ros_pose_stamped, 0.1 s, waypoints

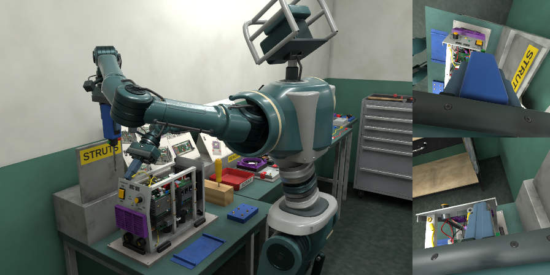R 456 307 1054, -1 76 -64, 100 2 0, 0. L 462 352 1236, 0 -1 -100, 100 2 0, 43. Base. Camera -421 1026 1480, 59 -77 -26, -80 -60 -2
right_pose: {position: {x: 0.4559, y: 0.3071, z: 1.0543}, orientation: {x: -0.635, y: -0.647, z: -0.295, w: 0.301}}
right_gripper: {position: 0.0000}
left_pose: {position: {x: 0.4618, y: 0.3519, z: 1.2359}, orientation: {x: 0.700, y: 0.714, z: -0.002, w: 0.002}}
left_gripper: {position: 0.0430}
base: {forward: 0.0000, left: 0.0000, turn_left: 0.000}

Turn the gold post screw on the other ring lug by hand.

right_pose: {position: {x: 0.4649, y: 0.3080, z: 1.0539}, orientation: {x: -0.631, y: -0.650, z: -0.295, w: 0.304}}
right_gripper: {position: 0.0005}
left_pose: {position: {x: 0.4615, y: 0.3521, z: 1.2368}, orientation: {x: 0.700, y: 0.714, z: -0.001, w: -0.001}}
left_gripper: {position: 0.0318}
base: {forward: 0.0005, left: 0.0002, turn_left: -0.001}
